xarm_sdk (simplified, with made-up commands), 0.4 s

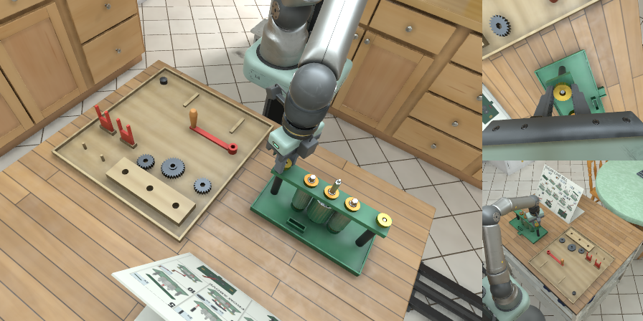R 491 241 144, 0 1 -100, -95 32 1, 28. Base. Camera 924 331 718, -54 -25 -81, -54 84 10
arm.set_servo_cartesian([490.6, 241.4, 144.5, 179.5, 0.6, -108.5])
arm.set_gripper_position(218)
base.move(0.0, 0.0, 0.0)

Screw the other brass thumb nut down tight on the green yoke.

arm.set_servo_cartesian([492.0, 240.4, 144.4, 179.5, -0.1, -150.0])
arm.set_gripper_position(0)
